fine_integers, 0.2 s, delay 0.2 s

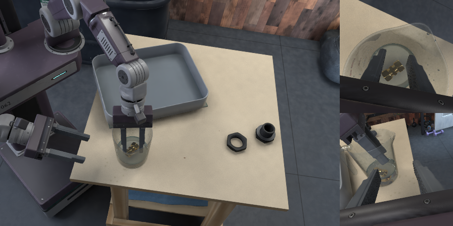R 498 -46 138, 68 63 -38, 68 -73 0, 60. L 571 80 86, 25 -21 -94, -64 -77 0, 39. Camera 938 -251 978, -35 47 -81, 70 70 10
49832,-4622,13755,-21532,-8458,-14461,6042,57120,7953,8646,28112,-10259,4763,3863

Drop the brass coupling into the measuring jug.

49824,-4630,13761,-21539,-8467,-14462,6042,57133,7975,14318,28110,-10253,4756,3863
